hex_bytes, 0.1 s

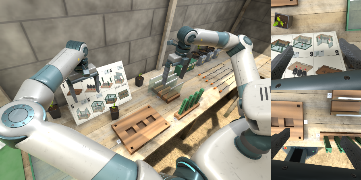R 257 477 643, 0 100 0, 86 0 51, 128. L -222 533 534, 0 100 0, -75 0 -66, 116. Base. Camera 1612, 5 67 74, 100 -7 0

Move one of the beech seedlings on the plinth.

8008008008008008000008427AA8487FF7FF72E221800800800
